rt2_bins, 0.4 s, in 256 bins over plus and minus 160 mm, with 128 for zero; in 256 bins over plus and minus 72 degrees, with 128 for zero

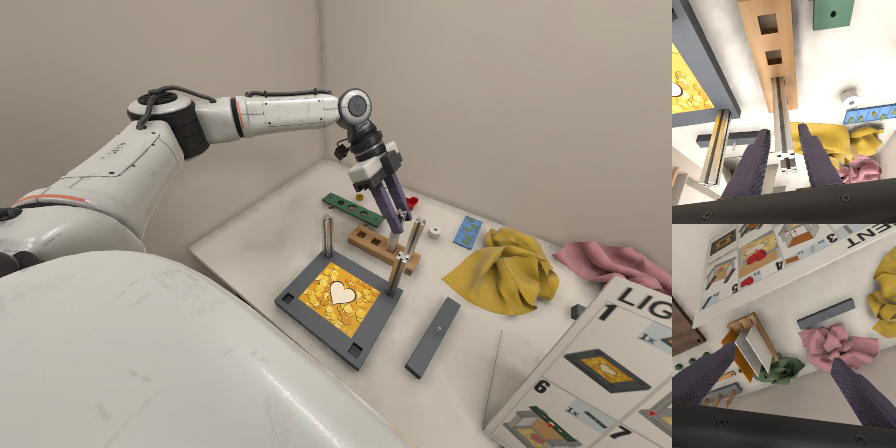R 514 -423 328, 21 -14 -97, 55 83 0, 128. L 520 142 130, 0 -57 -82, 100 0 0, 38. Base. Head 36 45. Camera 136 48 490, 57 42 -71, 59 -81 0

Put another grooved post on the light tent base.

0 128 128 128 128 128 128 0 128 128 128 128 128 128 254 128 128 128 128 128
